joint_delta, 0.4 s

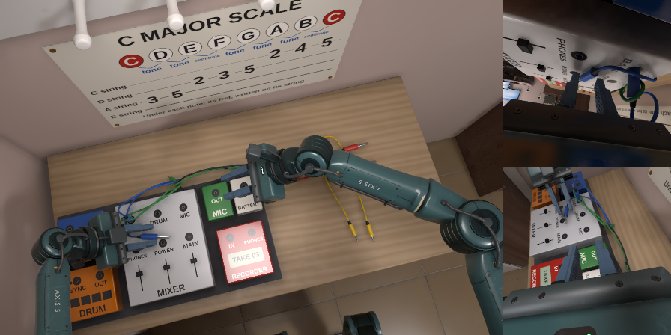R joints 88 4 -89 59 -56 47 134, 561 166 165, 5 80 -60, 100 -7 -1, 28. L joints 91 61 -107 61 -35 79 -99, 513 368 82, 3 -71 -70, 100 4 0, 26. Torso joints 386. Base. Camera 347 155 1039, 27 -5 -96, -23 -97 -1

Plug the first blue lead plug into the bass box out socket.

R500500500500500500500500 L475407511346486646356500
